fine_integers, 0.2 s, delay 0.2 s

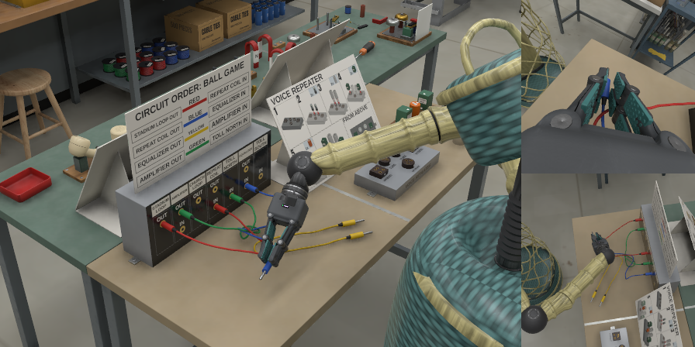R 639 -75 107, -30 76 -57, 93 38 1, 14. Camera -275 743 1139, 63 -55 -55, -66 -75 0
63860,-7504,10700,-12589,-18811,-6659,1368

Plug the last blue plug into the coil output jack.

65353,-10662,11770,-15698,-16973,-8273,0
